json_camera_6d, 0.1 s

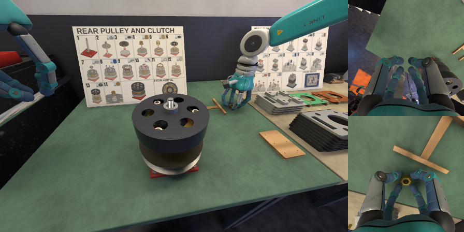R 238 -46 471, 0 78 62, 21 -61 77, 31, tips 0 -22 123, 22 0 123, 0 23 123, -22 0 123. L -226 -44 188, 1 79 61, -3 -61 79, 18, tips 0 15 123, 15 0 123, 0 -16 124, -15 0 123. Base. Head -9 38. Camera 269, 0 -79 -62
{"right": {"position": [0.238, -0.046, 0.471], "rotation": [-0.978, -0.134, 0.162, 0.210, -0.608, 0.766], "gripper": 0.031, "thumb": [0.000, -0.022, 0.123], "index": [0.022, 0.000, 0.123], "middle": [0.000, 0.023, 0.123], "ring": [-0.022, 0.000, 0.123]}, "left": {"position": [-0.226, -0.044, 0.188], "rotation": [-1.000, 0.023, -0.017, -0.028, -0.613, 0.790], "gripper": 0.018, "thumb": [0.000, 0.015, 0.123], "index": [0.015, 0.000, 0.123], "middle": [0.000, -0.016, 0.124], "ring": [-0.015, 0.000, 0.123]}, "base": [0.000, 0.000, 0.000], "head": [-0.163, 0.664]}

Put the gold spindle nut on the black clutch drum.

{"right": {"position": [0.238, -0.046, 0.471], "rotation": [-0.978, -0.134, 0.162, 0.210, -0.608, 0.766], "gripper": 0.022, "thumb": [0.000, -0.017, 0.123], "index": [0.017, 0.000, 0.123], "middle": [0.000, 0.018, 0.123], "ring": [-0.018, 0.000, 0.123]}, "left": {"position": [-0.226, -0.044, 0.188], "rotation": [-1.000, 0.023, -0.017, -0.028, -0.613, 0.789], "gripper": 0.018, "thumb": [0.000, 0.015, 0.123], "index": [0.015, 0.000, 0.124], "middle": [0.000, -0.016, 0.124], "ring": [-0.016, 0.000, 0.122]}, "base": [0.000, 0.000, -0.001], "head": [-0.162, 0.663]}
